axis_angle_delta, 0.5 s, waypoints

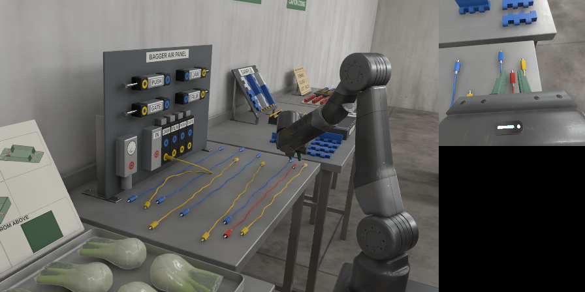R 429 -400 49, 1 -71 -71, -100 -2 0, 24. Base. Camera 52 1123 538, 40 -87 -29, -90 -43 6

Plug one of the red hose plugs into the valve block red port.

position: 0.0 0.0 -3.2; rotation: 0.09 0.05 -0.99 0.8
base: 0.0 0.0 0.0
